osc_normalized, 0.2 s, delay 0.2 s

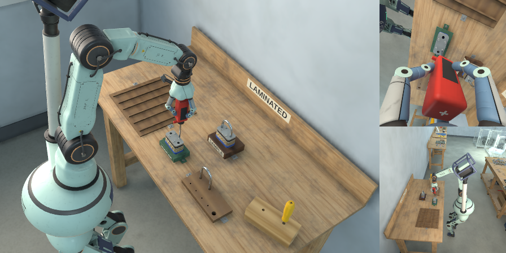R 379 78 232, 1 -1 -100, 100 6 1, 40, tips 0 -25 145, 25 15 146, -26 15 146. Base. Camera -16 -995 1317, 26 65 -71, 94 -33 5

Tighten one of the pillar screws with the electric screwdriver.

[0.000, -0.001, -0.018, 0.000, 0.000, 0.000, 0.64, 0.000, 0.001, 0.006, 0.000, 0.000, 0.000, 0.005, 0.007, -0.006, 0.000, 0.000, 0.000]
